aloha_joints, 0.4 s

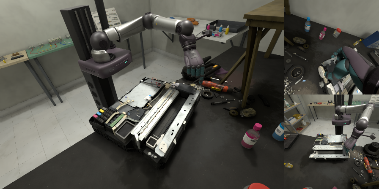R joints -68 83 -93 93 72 54 27, 616 113 178, 11 5 -99, 68 -73 4, 38, tips 15 10 124, 15 83 125, 6 44 74, -10 40 66, -22 39 59. Torso joints 705. Base. Camera 804 -498 583, -53 57 -63, 78 61 -11
[-1.193, 1.445, -1.620, 1.629, 1.259, 0.943, 0.470, 0.40, 0.015, 0.010, 0.124, 0.015, 0.083, 0.125, 0.006, 0.044, 0.074, -0.010, 0.040, 0.066, -0.022, 0.039, 0.059, 0.705, 0.000, 0.000, 0.000]

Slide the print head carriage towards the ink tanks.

[-1.189, 1.463, -1.634, 1.620, 1.240, 0.968, 0.538, 0.42, 0.015, 0.007, 0.125, 0.015, 0.086, 0.126, 0.006, 0.044, 0.074, -0.010, 0.040, 0.065, -0.021, 0.039, 0.059, 0.705, 0.000, 0.000, 0.000]
